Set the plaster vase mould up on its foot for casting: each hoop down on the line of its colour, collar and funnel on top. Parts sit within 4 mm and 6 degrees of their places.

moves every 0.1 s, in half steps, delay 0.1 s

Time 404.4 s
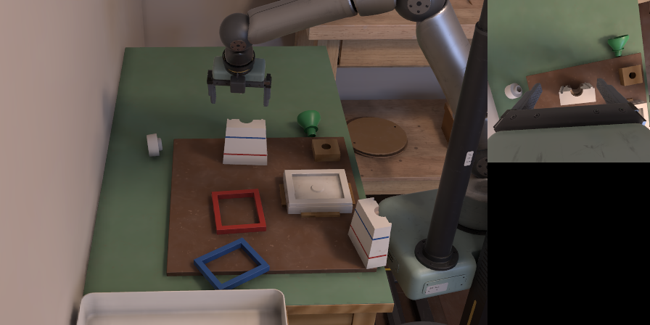C538 R502741606503594534600500492110e585657572

hold
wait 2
R504506488
R508512471500498500500
R511518454500496500500
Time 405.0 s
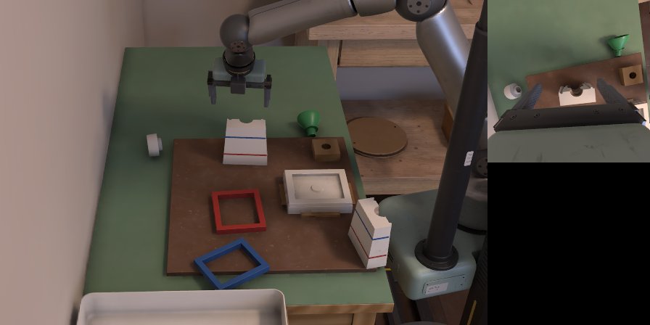C538 R502741605503594534600500492110e585657571

R512524448500496500500
R511530456500496500500
R508534471500496500500
R505538493
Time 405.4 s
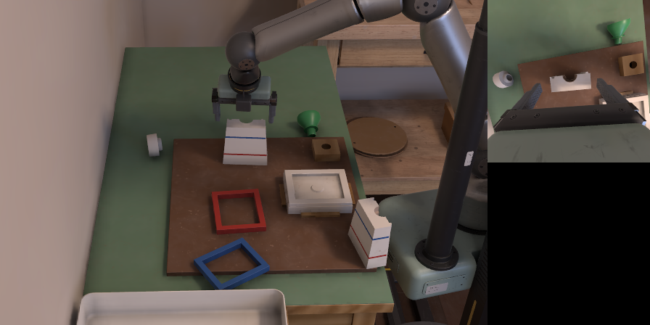C538 R505746595502594534600500495110e587656568

R503538507
R501532513
R500524510
R501514506
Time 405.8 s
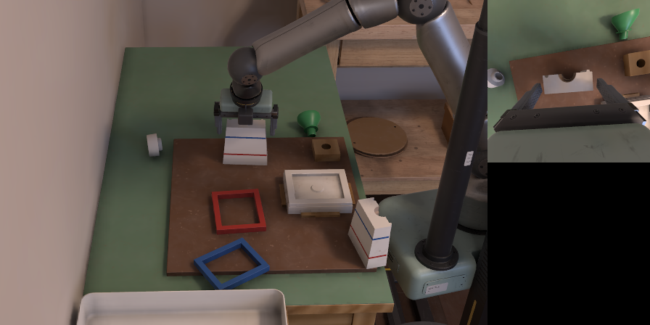C538 R505754595502594534600500496110e584657568

hold
hold
R498498499500500500460
R498500499500500500460
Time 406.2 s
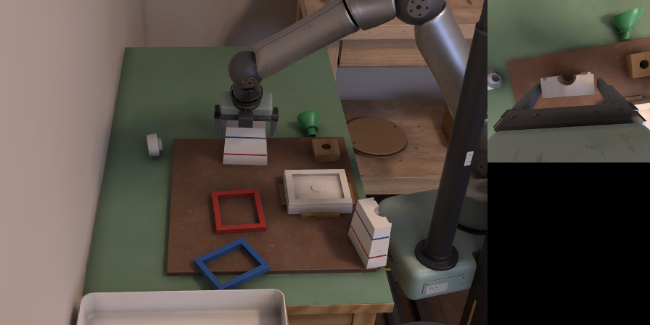C538 R506756596501594534600500496110e584658569

R500500500500500500460
R500500500500500500490
R500500500500500500490
R500500500500500500490
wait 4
R503482500
R507464493
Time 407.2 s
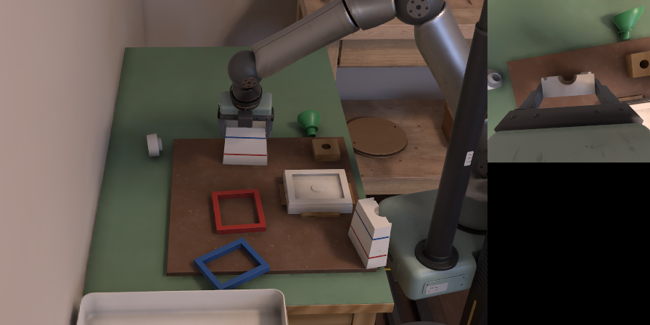C538 R505756596502594534600500496092e584658569

R524446476500498500500
R544442455
R565452436502496501500
R576472424500496500500
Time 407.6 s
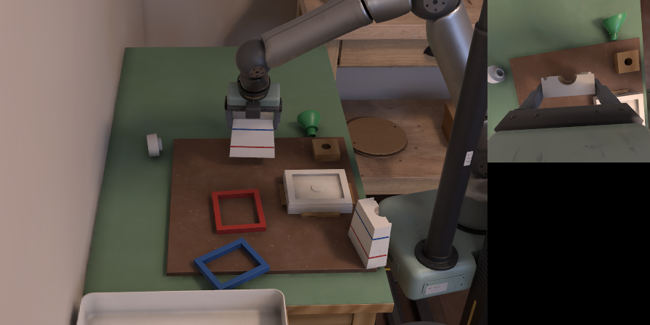C538 R511746590501594534600500497092e592653566

R581488420500496500500
R581498420500496500500
R578502423498496499500
R571504430500496497500
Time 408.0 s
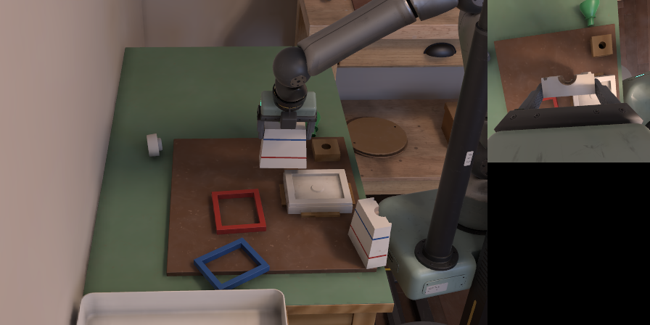C538 R528743573499594535600501500092e609646559

R562506439
R551508448500498500500
R535512464
R522512479
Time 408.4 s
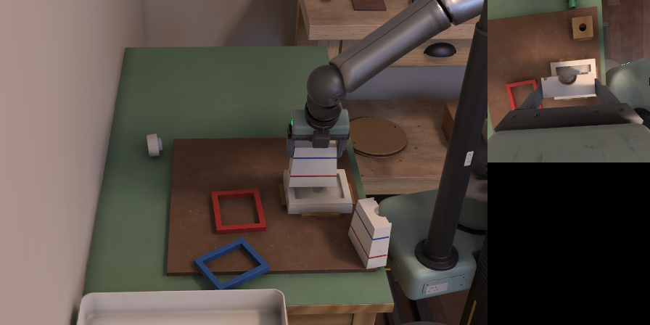C538 R542744560499594535600500503092e620644555

R510508490
hold
hold
hold
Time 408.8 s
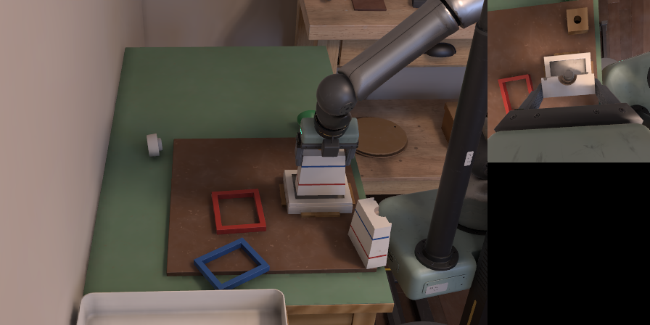C538 R545746557499594534600500503092e621644554

hold
R500500500
R500506500
R498510499
R498510499
R500508500500498500500
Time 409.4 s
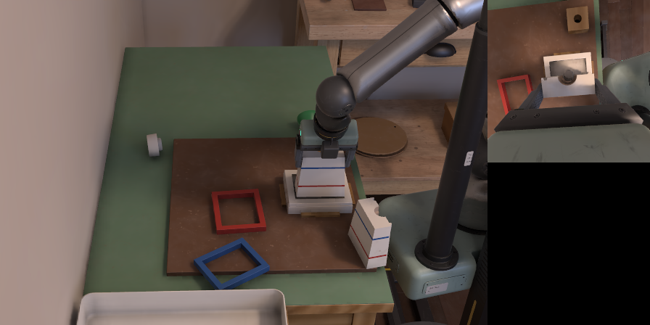C538 R545748557499594534600500503092e620644555

R501508498
R501510498
R500510497
R500506497
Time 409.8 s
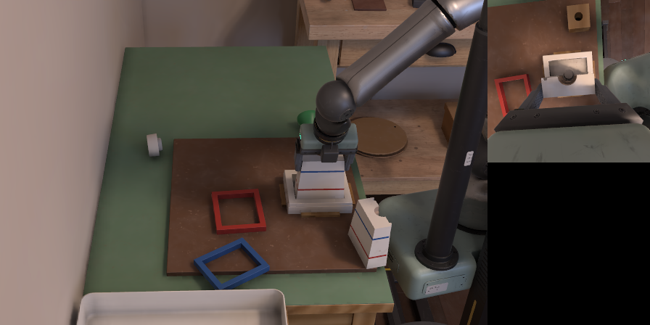C538 R545750557499594535600500504092e619644555

hold
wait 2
R500502497
R500502497498500499518
hold
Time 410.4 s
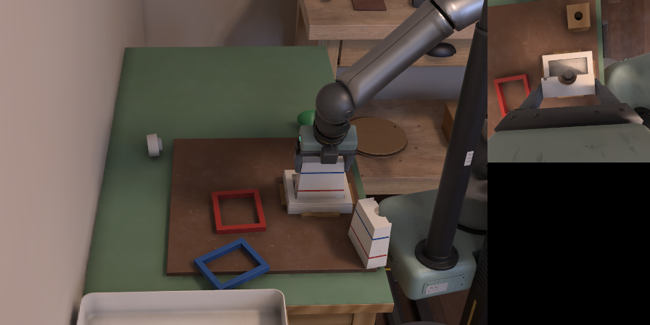C538 R545751557499594535600500503092e618644555

R500500500
hold
hold
hold
hold
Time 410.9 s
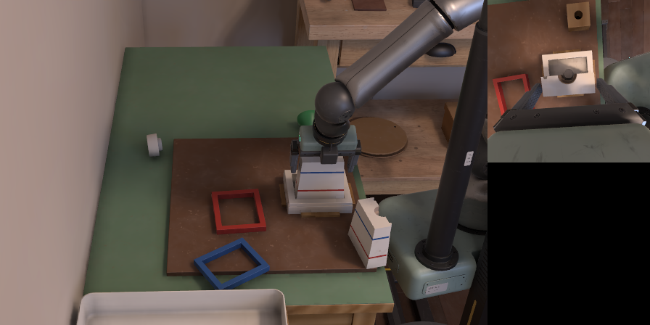C538 R545751557499594534600499503110e618644555

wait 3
Re502500490
R500498500
R500484493
R501468488500498500500
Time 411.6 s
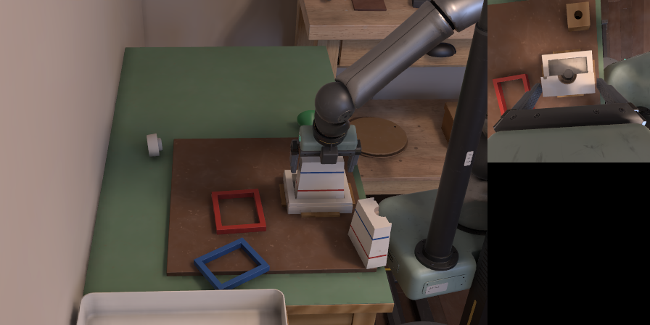C538 R545751557499594534600499503110e618644553

R504452473497488500500
R509444462496476499500
R514450456494460498500
R519466452490446498500
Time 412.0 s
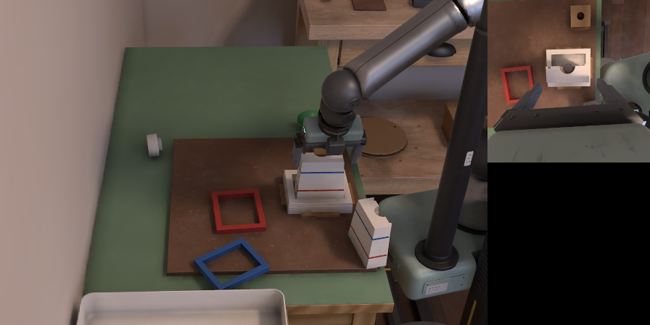C538 R546741551496595532599500513110e626643554

R523480453488438496500
R524490456489436495500
R524496456490436493500e533502516
R524500458490438490500
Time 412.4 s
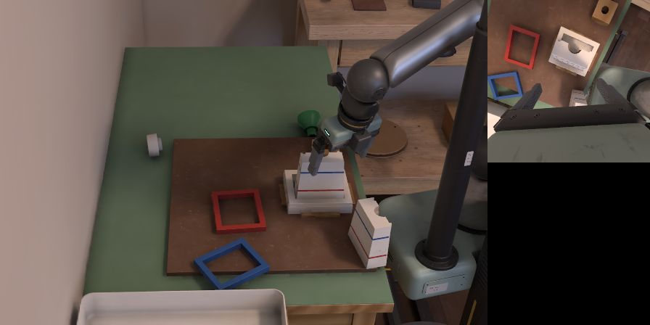C538 R551735541487597521584500555110e638643555

R528504461491438489500
R526504462492436490500
R526504462492436490500
R529506462495438487500
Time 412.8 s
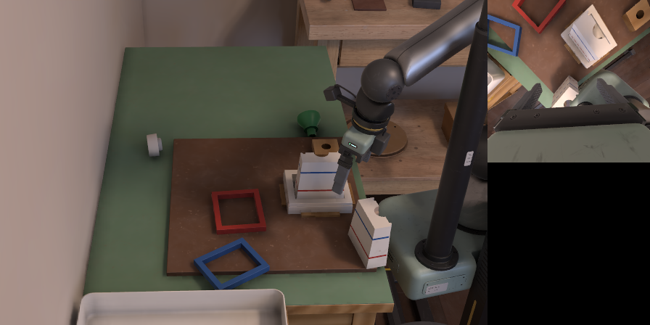C538 R556736533487599509554499584110e642643559

R528508463498438486500
R527508465498438489500
R525510471500446490500
R522510476500456490500
